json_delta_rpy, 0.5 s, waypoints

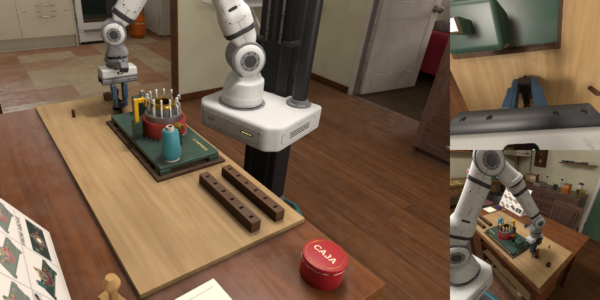R 396 -238 50, 0 -1 -100, 96 -27 0, 20. Camera 1035 734 527, -67 -55 -49, -65 75 5

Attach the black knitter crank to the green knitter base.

{"arm": {"position": {"x": -6.2, "y": 41.2, "z": 85.4}, "rotation": {"roll": -0.1, "pitch": -0.2, "yaw": -39.6}, "grip": 0.00}}
